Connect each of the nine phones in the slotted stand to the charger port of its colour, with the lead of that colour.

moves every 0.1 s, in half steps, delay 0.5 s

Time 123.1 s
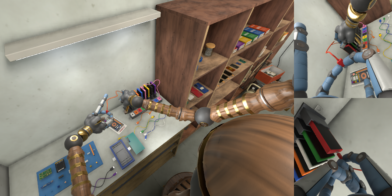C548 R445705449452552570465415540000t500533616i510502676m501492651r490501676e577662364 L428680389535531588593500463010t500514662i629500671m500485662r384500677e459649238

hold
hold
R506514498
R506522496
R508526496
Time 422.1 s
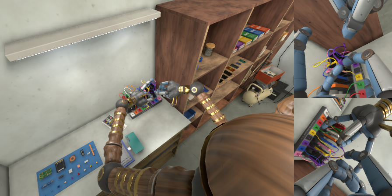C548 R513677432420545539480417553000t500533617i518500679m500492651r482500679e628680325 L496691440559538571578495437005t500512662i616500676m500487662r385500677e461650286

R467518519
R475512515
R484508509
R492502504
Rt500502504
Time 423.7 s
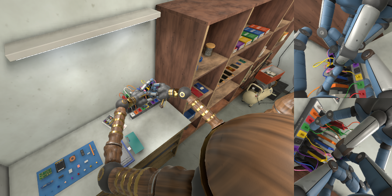C548 R498685440420539545488415552000t500533617i510500677m500492651r490500677e625680334 L497691440559538571578495437005t500512662i616500676m500487662r385500677e461650286

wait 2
Lt500490492m500516488
Lt500497498m500505497
Lt500501500m500499500
Lt500502500m500498500
Lt500502500m500497500
Lt500503500m500496501
Lt500507500i509500496m500493500r491500496
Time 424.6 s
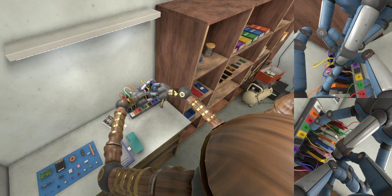C548 R498685440420539545488415552000t500533616i510500676m500492651r490500676e625680334 L497691440559538571578495437005t500512662i616500676m500487662r385500677e461650286

Lt500511500i516500491m500490500r481500489
Li517500490m500492500r480500488
Lt500504500i516500489r481500488
Li512500492r486500490
Li509500494r491500493
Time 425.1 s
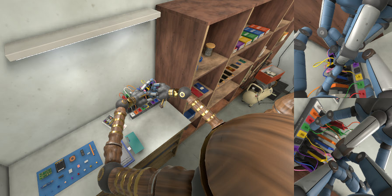C548 R498685440420539545488415552000t500533617i510500676m500492651r490500676e625680334 L496691440559538571578495438010t500515663i616500676m500485662r385500677e461650286

Li506500496r496500496
Li506500496r495500496
hold
hold
L502498496r499500499
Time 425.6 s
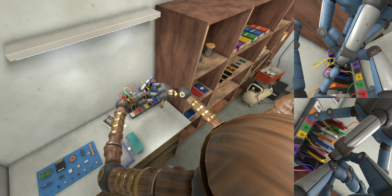C548 R498685440420539545488415552000t500533617i510500676m500492651r490500676e625680334 L496691440559538571578495438029t500525663i637500664m500476663r358500662e461650286

L495492488i502500498
L485482479
L475472467e481490475
L468470457502504504500e475486469
L458478448503512514500e471482469
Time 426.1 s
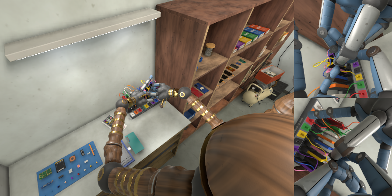C548 R498685440420539545488415552000t500533617i510500676m500492651r490500676e625680334 L497691440559538571578495438029t500524663i645500659m500476663r354500658e461650286

R504500502 L451490442505520524500e469476473
R511502519502504496500 L441502435508528536500e463466476
R520504537506508490500 L435512429510536546500e459460478
R529506557511512484500 L435516425510540548500e459458480
R537508574515516481500 L435516425510540548500e461456478
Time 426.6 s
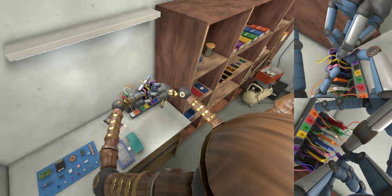C548 R498685440420539545488415552000t500533617i510500676m500492651r490500676e625680334 L491686433559539571578497437029t500524663i644500659m500476663r354500658e457648279

R542508580515516479500 L435516425510540550500e463454474
R542508582515516479500 L435516425510540550500e465456472
R540510582515518479500 L435516425508540550500e467458469
R532514582513516481500 L435516425508538550500e470458463
R516520581511512486500 L437516423510538550500e474460457
